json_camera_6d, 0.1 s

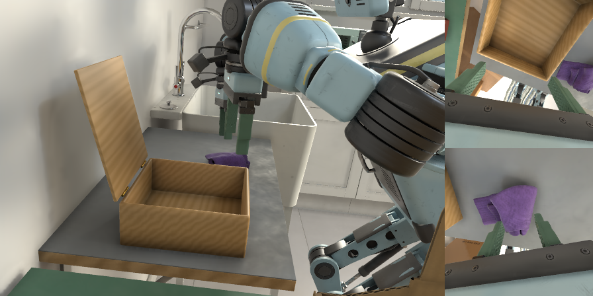R 8 -41 991, -6 98 18, -21 -19 96, 53. L 26 -22 676, -9 93 35, -14 -35 92, 109. Base. Camera 404, 9 -93 -35
{"right": {"position": [0.008, -0.041, 0.991], "rotation": [-0.975, -0.017, -0.222, -0.214, -0.191, 0.958], "gripper": 0.053}, "left": {"position": [0.026, -0.022, 0.676], "rotation": [-0.986, -0.031, -0.164, -0.143, -0.354, 0.924], "gripper": 0.109}, "base": [0.000, 0.000, 0.000]}

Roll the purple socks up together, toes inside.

{"right": {"position": [0.010, -0.030, 1.001], "rotation": [-0.980, -0.035, -0.195, -0.188, -0.152, 0.970], "gripper": 0.053}, "left": {"position": [0.025, -0.022, 0.675], "rotation": [-0.986, -0.031, -0.164, -0.143, -0.355, 0.924], "gripper": 0.109}, "base": [0.000, 0.000, 0.000]}
